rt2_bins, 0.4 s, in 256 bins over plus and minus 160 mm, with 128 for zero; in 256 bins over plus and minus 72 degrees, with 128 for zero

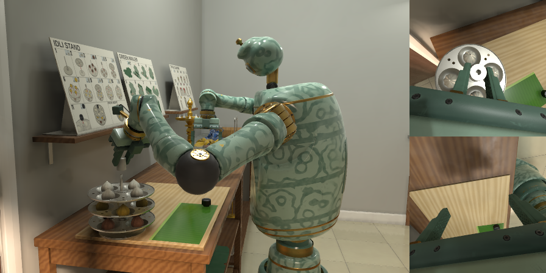R 384 -331 193, 0 17 -99, -100 -7 -1, 110. L 526 242 231, 52 -38 -77, -59 -81 0, 27. Base. Camera 73 1203 448, 20 -97 -14, -98 -20 1

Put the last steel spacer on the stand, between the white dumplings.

0 128 128 128 128 128 128 1 129 128 117 128 128 128 254 128 128 128
